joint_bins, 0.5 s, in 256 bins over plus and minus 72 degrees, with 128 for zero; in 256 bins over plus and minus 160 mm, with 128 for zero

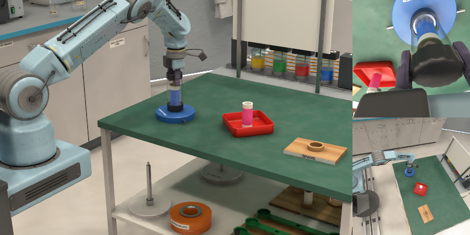R joints 13 59 28 68 -48 70 -151, 710 7 137, 0 0 -100, 52 86 0, 54. Torso joints 556. Base. Camera -799 -1170 762, 73 57 -37, 61 -79 -2

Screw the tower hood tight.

123 125 118 132 139 123 155 155 129 128 128 128
